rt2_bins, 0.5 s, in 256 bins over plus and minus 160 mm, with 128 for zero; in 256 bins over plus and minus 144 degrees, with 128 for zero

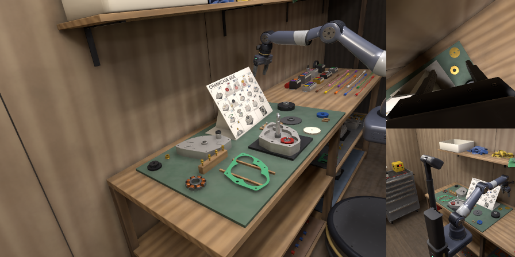R 772 -49 215, 29 -4 -95, -31 -95 -6, 74. Base. Camera 8 1362 581, 65 -65 -40, -74 -66 -13

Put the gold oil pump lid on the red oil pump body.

0 152 117 79 126 128 131 82 128 128 128
